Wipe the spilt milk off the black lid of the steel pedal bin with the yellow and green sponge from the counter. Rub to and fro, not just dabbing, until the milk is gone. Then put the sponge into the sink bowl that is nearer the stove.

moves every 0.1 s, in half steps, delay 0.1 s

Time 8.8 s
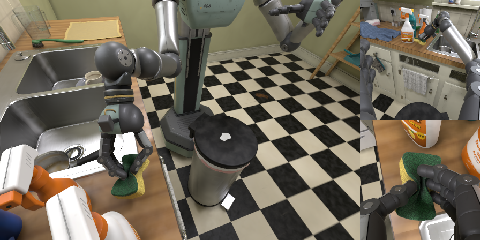C547 R478588297510576435401503487009t500488640i523505641m500515645r477517645e494589407 L591538393426507433433502574126t500576645i523426647m500426647r477426647e654590484

R594496550499508493500t500500501i500504503m500495499r500494499
R596512543499506490500t500499502i500504503m500497500r500495499
R596524546500504492500t500499501i500503502m500497500r500495499
R586530550499502496500t500500501i500503502m500498500r500496500
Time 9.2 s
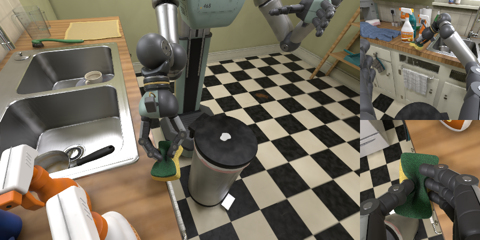C547 R499590307511574434401508492017t500481644i523509645m500516646r477517647e495597416 L591538392426507433433502574126t500576645i523426647m500426647r477426647e654590484

R580538559497500497500t500501500
R573540563497498497500t500502500
R569544567499496499500t500503499i500501500m500497499r500495498
R565548568500494500500t500503499i500501500
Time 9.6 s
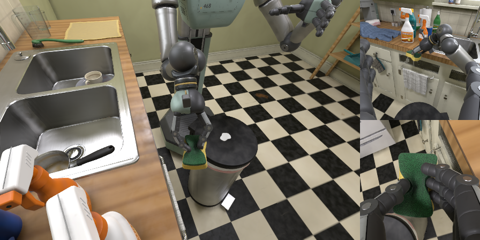C547 R516599321513573433401509491023t500476646i523511646m500517647r477519648e493605428 L591538393426507433433502574126t500576645i523426647m500426647r477426647e654590484

R560550570500492503500
R556550571499490504500t500504499i500501500m500497499
R556552574497490503500r500496499
R553552574499490501500
